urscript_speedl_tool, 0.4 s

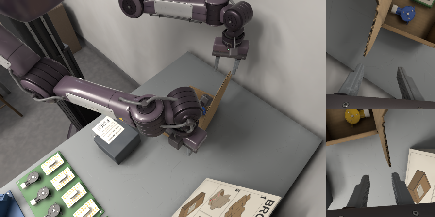R 49 588 242, 5 100 -3, 78 -6 -63, 36. L 221 593 552, 4 100 -7, -96 5 26, 54. Base. Camera 749, -1 84 54, 100 2 0

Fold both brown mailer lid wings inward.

speedl(in_tool([-0.001, 0.001, 0.000, 0.00, 0.00, 0.00]), a=5) # right
rq_move(172) # right
speedl(in_tool([0.002, -0.028, -0.008, -0.01, -0.08, 0.28]), a=5) # left
rq_move(130) # left
set_base([0.000, 0.000, 0.000])
